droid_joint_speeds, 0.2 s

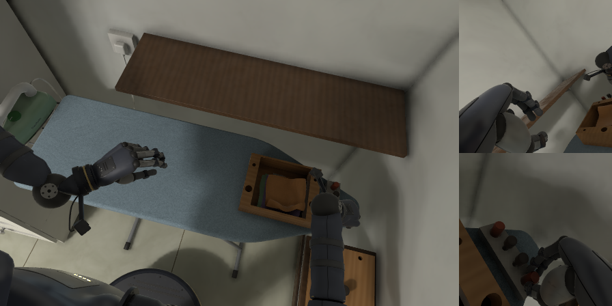R joints 3 53 -6 91 17 -77 74, 470 -566 927, 0 0 -100, 42 -91 0, 12, tips 15 32 124, 23 58 125, 6 60 125, -10 43 56, -22 41 51. L joints 92 32 -127 138 145 62 -64, 401 -55 1148, 47 -57 -67, -43 51 -74, 24, tips 15 -27 124, 23 -67 125, 7 -66 125, -10 -40 66, -21 -39 60. Torso joints 841. Base. Camera 120 -253 1833, 47 5 -88, 22 -97 7

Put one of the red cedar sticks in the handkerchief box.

[0.00, 0.00, 0.00, 0.00, 0.01, -0.01, 0.00, 1.00, 0.000, 0.000, 0.000, 0.000, 0.000, 0.000, 0.000, 0.000, 0.000, 0.000, 0.000, 0.000, 0.000, 0.000, 0.000, 0.00, 0.00, 0.00, 0.00, 0.00, 0.00, 0.00, 0.75, 0.000, 0.000, 0.000, 0.000, 0.000, 0.000, 0.000, 0.000, 0.000, 0.000, 0.000, 0.000, 0.000, 0.000, 0.000, 0.000, 0.000, 0.000, 0.00]
